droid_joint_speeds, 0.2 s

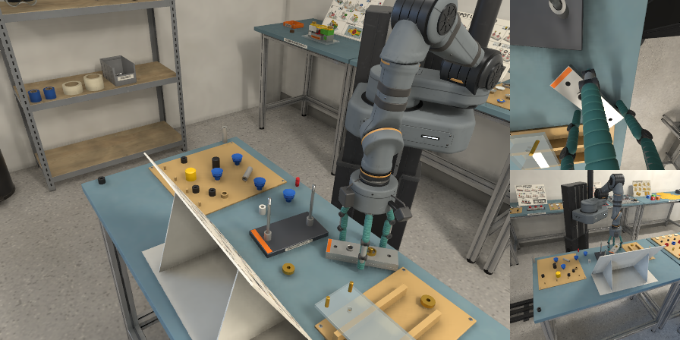R joints -85 116 53 124 33 5 17, 338 12 13, 2 4 -100, -99 -11 -3, 96. Torso joints 871. Base. Camera 1089 20 678, -79 -30 -54, -37 93 2

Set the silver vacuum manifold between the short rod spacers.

[0.00, 0.00, 0.00, 0.00, 0.00, 0.00, 0.00, 0.25, 0.000, 0.000, 0.000, 0.00]
